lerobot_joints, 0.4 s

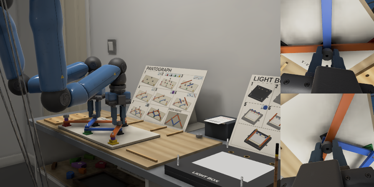R joints -11 -4 115 0 -111 117, 397 -153 908, 0 0 -100, -96 28 0, 25. L joints -31 4 107 0 -110 -117, 398 27 907, 0 0 -100, -54 84 0, 24. Torso joints 752. Base. Camera -429 -1256 1248, 64 75 -16, 76 -65 -1
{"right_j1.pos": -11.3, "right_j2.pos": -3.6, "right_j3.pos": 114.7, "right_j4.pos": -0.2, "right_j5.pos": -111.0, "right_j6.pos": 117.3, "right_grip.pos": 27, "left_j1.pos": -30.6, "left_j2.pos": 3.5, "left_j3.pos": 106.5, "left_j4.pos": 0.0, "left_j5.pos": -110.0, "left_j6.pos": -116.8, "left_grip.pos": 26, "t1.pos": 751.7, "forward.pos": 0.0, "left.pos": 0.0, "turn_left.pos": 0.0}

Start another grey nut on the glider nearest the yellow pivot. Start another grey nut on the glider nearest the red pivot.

{"right_j1.pos": -11.3, "right_j2.pos": -3.6, "right_j3.pos": 114.4, "right_j4.pos": -0.2, "right_j5.pos": -110.9, "right_j6.pos": 166.1, "right_grip.pos": 43, "left_j1.pos": -30.6, "left_j2.pos": 3.5, "left_j3.pos": 106.4, "left_j4.pos": 0.0, "left_j5.pos": -109.9, "left_j6.pos": -165.4, "left_grip.pos": 37, "t1.pos": 751.5, "forward.pos": 0.1, "left.pos": 0.0, "turn_left.pos": 0.0}
